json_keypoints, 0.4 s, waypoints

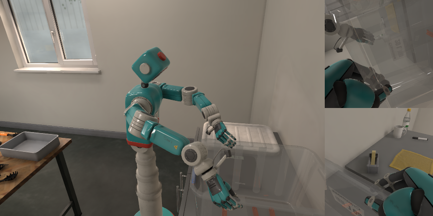R 447 -484 229, 71 18 -68, 13 -98 -12, 2, tips 11 24 81, 13 41 83, 2 32 81, -8 32 81, -18 33 72. L 441 -222 227, 78 -31 -55, 25 95 -18, 0, tips 13 -28 80, 14 -35 82, 3 -35 82, -7 -35 81, -18 -31 72. Camera 378 -898 681, -25 88 -41, 97 25 -5
{"right": {"points": [361.8, -504.8, 311.5, 445.2, -472.8, 230.6, 448.0, -494.4, 227.9], "thumb": [10.7, 24.3, 81.2], "index": [13.2, 40.6, 82.6], "middle": [1.6, 31.7, 81.3], "ring": [-8.3, 32.0, 80.6], "little": [-18.3, 33.3, 72.3]}, "left": {"points": [348.5, -185.3, 293.2, 444.0, -212.8, 225.2, 438.9, -231.9, 228.8], "thumb": [12.9, -27.9, 80.0], "index": [13.5, -35.3, 82.3], "middle": [2.7, -35.0, 82.4], "ring": [-7.3, -34.9, 81.0], "little": [-17.8, -31.3, 72.0]}}

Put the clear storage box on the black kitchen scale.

{"right": {"points": [361.0, -505.3, 315.3, 444.8, -474.5, 234.4, 447.3, -494.2, 232.0], "thumb": [15.0, 55.3, 57.1], "index": [12.6, 19.2, 71.2], "middle": [3.5, 22.6, 75.1], "ring": [-7.5, 28.3, 78.3]}, "left": {"points": [349.8, -185.0, 297.0, 445.3, -212.1, 229.0, 440.4, -231.2, 232.5], "thumb": [15.2, -56.5, 59.1], "index": [12.5, -15.1, 69.4], "middle": [3.7, -21.8, 74.3], "ring": [-6.6, -25.8, 76.0], "little": [-17.7, -31.2, 72.0]}}
